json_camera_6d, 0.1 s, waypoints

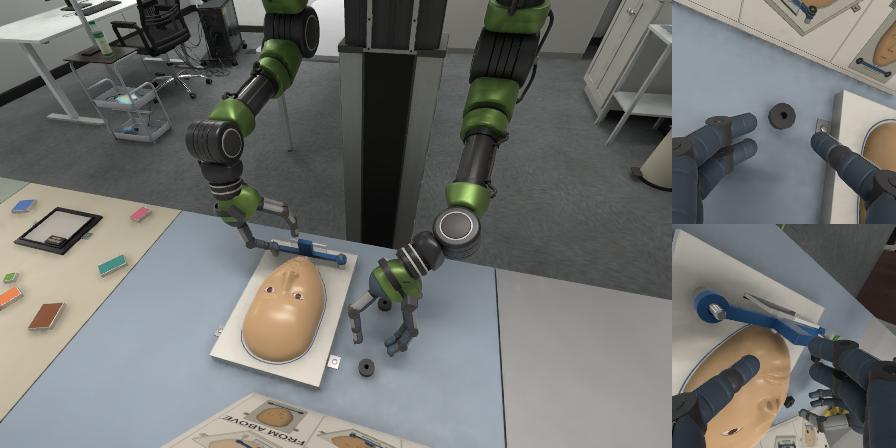R -114 29 694, 67 57 47, 72 -65 -23, 39, tips 0 -29 146, 12 28 147, -12 28 147. L 71 207 579, -28 94 22, -96 -27 -8, 43, tips 0 31 145, 12 -30 146, -12 -29 146. Base. Camera 1425, -5 -69 -72
{"right": {"position": [-0.114, 0.029, 0.694], "rotation": [-0.170, -0.492, 0.854, 0.720, -0.654, -0.234], "gripper": 0.039, "thumb": [0.000, -0.029, 0.146], "index": [0.012, 0.028, 0.147], "middle": [-0.012, 0.028, 0.147]}, "left": {"position": [0.071, 0.207, 0.579], "rotation": [0.020, 0.233, -0.972, -0.961, -0.265, -0.083], "gripper": 0.043, "thumb": [0.000, 0.031, 0.145], "index": [0.012, -0.030, 0.146], "middle": [-0.012, -0.029, 0.146]}, "base": [0.000, 0.000, 0.000]}

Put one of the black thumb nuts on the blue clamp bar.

{"right": {"position": [-0.144, 0.030, 0.681], "rotation": [0.484, -0.646, 0.591, 0.513, -0.338, -0.789], "gripper": 0.040, "thumb": [0.000, -0.029, 0.146], "index": [0.012, 0.028, 0.147], "middle": [-0.012, 0.028, 0.146]}, "left": {"position": [0.071, 0.207, 0.579], "rotation": [0.013, 0.232, -0.973, -0.961, -0.267, -0.076], "gripper": 0.043, "thumb": [0.000, 0.031, 0.145], "index": [0.012, -0.030, 0.146], "middle": [-0.012, -0.029, 0.146]}, "base": [0.000, 0.000, 0.000]}
